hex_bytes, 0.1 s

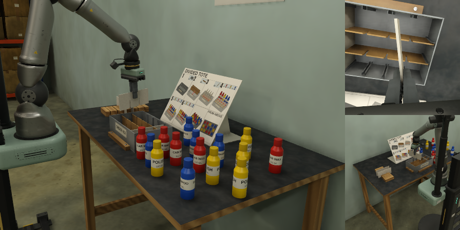R -165 302 1319, 4 100 4, -71 0 70, 2. Base. Camera 482, 0 28 96, 100 -1 0

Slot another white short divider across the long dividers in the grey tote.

84A71081180B8098C5FF8800800800
